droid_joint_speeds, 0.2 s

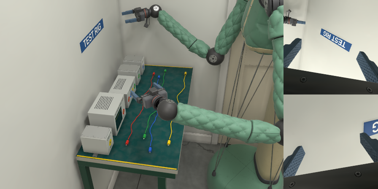R joints 19 -4 20 107 47 -57 127, 880 -308 1213, 92 38 -7, -38 92 -11, 110. L joints -11 34 14 111 110 -56 112, 645 403 1128, 60 -80 -8, 80 60 -3, 110. Torso joints 945. Base. Camera 436 1497 1878, 16 -80 -57, -99 -16 -5

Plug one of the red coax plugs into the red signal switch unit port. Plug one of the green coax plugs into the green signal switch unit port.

[0.00, -0.01, 0.00, 0.01, -0.01, -0.01, 0.01, 0.00, 0.00, 0.00, 0.01, -0.01, 0.01, -0.01, -0.01, 0.00, 0.000, -0.009, 0.101, -0.12]
